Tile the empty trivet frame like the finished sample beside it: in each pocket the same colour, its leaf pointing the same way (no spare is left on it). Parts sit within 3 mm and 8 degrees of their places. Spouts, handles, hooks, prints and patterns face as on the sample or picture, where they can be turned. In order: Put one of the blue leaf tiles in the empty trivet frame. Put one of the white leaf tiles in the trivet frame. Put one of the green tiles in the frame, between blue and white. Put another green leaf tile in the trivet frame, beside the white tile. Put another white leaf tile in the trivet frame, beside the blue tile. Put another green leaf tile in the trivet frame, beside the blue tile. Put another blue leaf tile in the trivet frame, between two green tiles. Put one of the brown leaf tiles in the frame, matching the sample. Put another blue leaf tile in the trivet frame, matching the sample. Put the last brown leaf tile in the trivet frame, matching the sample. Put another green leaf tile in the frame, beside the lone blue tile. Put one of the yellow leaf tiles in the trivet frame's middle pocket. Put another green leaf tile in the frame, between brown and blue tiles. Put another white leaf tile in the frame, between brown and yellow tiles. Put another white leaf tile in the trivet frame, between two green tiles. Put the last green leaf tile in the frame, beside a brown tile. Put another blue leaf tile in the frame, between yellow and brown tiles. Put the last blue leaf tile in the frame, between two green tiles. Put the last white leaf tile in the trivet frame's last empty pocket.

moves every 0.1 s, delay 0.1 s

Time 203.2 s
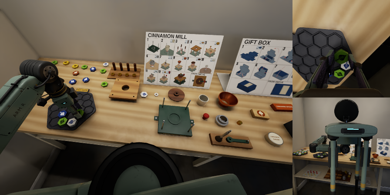C552 R415621323500600500547500412039e408575235 E490552

hold
hold
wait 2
R500505500
R501510500500501501500e500502498
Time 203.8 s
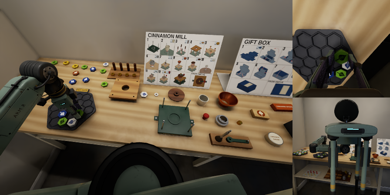C552 R415622323500600500544500410039e408576234 E490552

R501513500e500503497
R500511500
R500508499
R500504500
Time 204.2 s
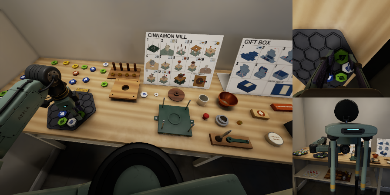C552 R415626323500600500543500410039e408578234 E490552

R500502500
R500501500500500500511
hold
hold
